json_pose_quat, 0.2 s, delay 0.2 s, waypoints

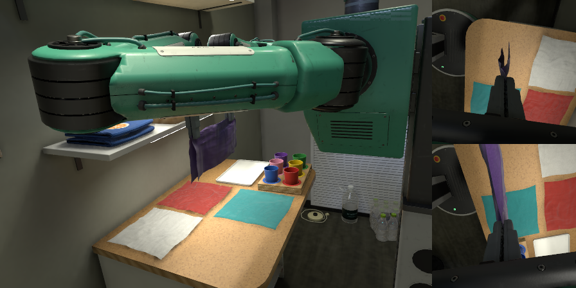R 410 33 411, 0 0 -100, 100 2 0, 2. L 407 228 412, -1 1 -100, 100 3 -1, 2. Base. Camera -31 801 601, 52 -80 -30, -85 -52 -10
{"right": {"position": [0.410, 0.033, 0.411], "rotation": [0.001, -0.701, -0.713, 0.002], "gripper": 0.002}, "left": {"position": [0.407, 0.228, 0.412], "rotation": [0.006, -0.698, -0.716, 0.002], "gripper": 0.002}, "base": [0.000, 0.000, 0.000]}

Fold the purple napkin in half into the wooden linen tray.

{"right": {"position": [0.409, 0.034, 0.433], "rotation": [0.000, -0.700, -0.714, 0.004], "gripper": 0.000}, "left": {"position": [0.407, 0.228, 0.434], "rotation": [0.004, -0.698, -0.716, 0.006], "gripper": 0.000}}
